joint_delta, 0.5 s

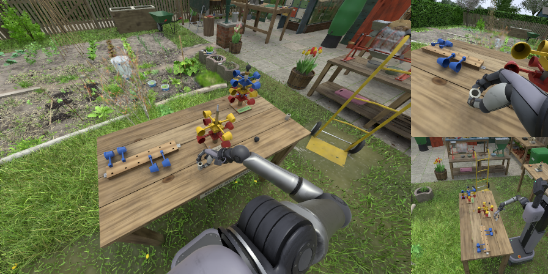R joints 144 126 20 130 -109 -43 34, 388 -194 82, 6 64 -76, 100 -9 0, 17, tips 12 24 104, 20 53 105, 5 54 105, -8 35 48. Torso joints 758. Base. Head -33 50. Camera 114 -44 646, 54 -35 -77, -54 -84 0

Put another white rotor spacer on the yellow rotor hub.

R539443634476643400473485t501513497i499493498m500494497r500501499 B500500500 E501500
